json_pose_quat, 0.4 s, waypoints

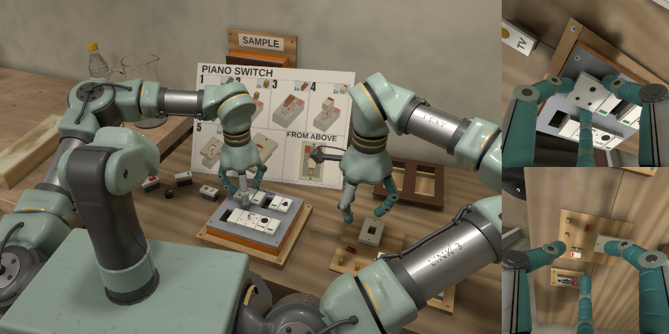R 377 -293 139, 0 0 -100, 86 -51 0, 56, tips 0 -36 146, 31 18 147, -31 18 146. L 470 -28 62, 0 -4 -100, 76 -65 3, 43, tips 0 33 146, 21 -12 144, -27 -15 146. Base. Camera -273 -247 707, 78 21 -59, 23 -97 -4
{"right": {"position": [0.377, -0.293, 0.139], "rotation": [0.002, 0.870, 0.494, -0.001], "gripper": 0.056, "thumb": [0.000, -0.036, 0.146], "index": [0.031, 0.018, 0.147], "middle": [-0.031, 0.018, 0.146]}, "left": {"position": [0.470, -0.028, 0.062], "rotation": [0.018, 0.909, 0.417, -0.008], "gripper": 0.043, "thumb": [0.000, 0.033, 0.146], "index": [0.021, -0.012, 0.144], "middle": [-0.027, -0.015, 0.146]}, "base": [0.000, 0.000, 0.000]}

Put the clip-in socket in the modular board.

{"right": {"position": [0.378, -0.292, 0.139], "index": [0.031, 0.018, 0.146], "middle": [-0.032, 0.017, 0.146]}, "left": {"position": [0.470, -0.027, 0.061], "rotation": [0.018, 0.908, 0.418, -0.008], "gripper": 0.046, "thumb": [0.000, 0.035, 0.146], "index": [0.024, -0.013, 0.144], "middle": [-0.029, -0.016, 0.146]}}
